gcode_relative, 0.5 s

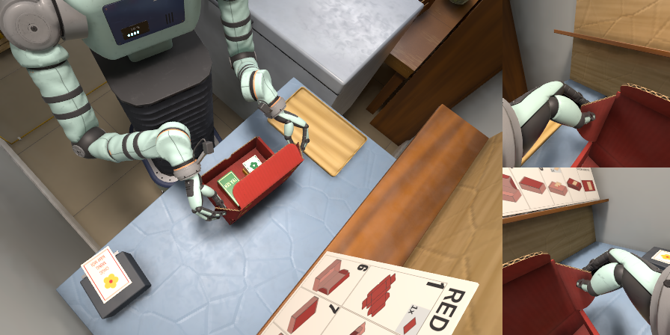R 576 -61 173, 61 54 -57, 66 -75 0, 0, tips 13 35 103, 18 45 105, 4 46 105. L 534 194 174, 76 -32 -57, -39 -92 0, 0, tips 12 -35 103, 17 -45 105, 3 -46 105. Base. Camera 722 -144 903, -26 26 -93, 52 85 9

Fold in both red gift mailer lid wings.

T1 G91 G1 X-8.9 Y21.0 Z1.1 A-0.1 B-0.2 C-0.5 S0.0
T1 M100 (thumb) 0.5 -1.1 0.6
T1 M100 (index) -0.1 -1.1 -0.3
T1 M100 (middle) 0.0 1.3 0.6
T2 G91 G1 X-2.2 Y-22.9 Z0.6 A0.2 B-0.1 C0.9 S0.0
T2 M100 (middle) 0.4 -1.1 0.4
